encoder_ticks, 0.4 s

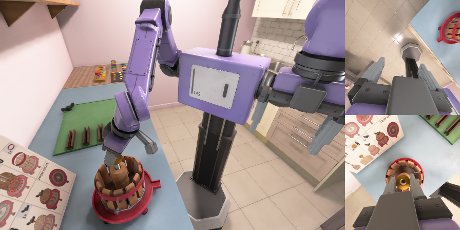R joints 143 -12 24 87 -15 -72 133, 547 -115 1095, 16 -40 -90, -92 -38 0, 39. L joints 152 61 60 113 -7 -130 96, 389 260 1267, 0 0 -100, 0 -100 0, 94. Torso joints 829. Base. Camera 710 216 1468, -68 -48 -56, -59 81 2
3677,1908,2317,3039,1883,1223,3557,39,3778,2741,2733,3339,1963,572,3140,94,829,0,0,2048

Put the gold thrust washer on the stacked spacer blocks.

3631,1910,2319,3043,1830,1259,3586,29,3778,2741,2733,3338,1964,571,3140,94,829,0,0,2048
